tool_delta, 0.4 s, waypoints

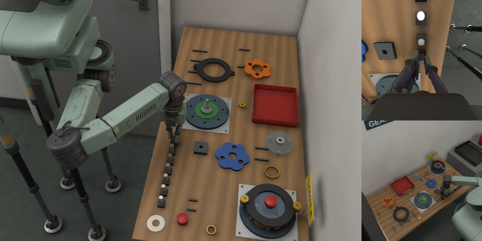R -25 1085 870, 1 100 0, -99 0 17, 11. Base. Camera 1140, 0 76 65, 100 0 0

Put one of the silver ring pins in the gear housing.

R499498459500500500489 B500500500
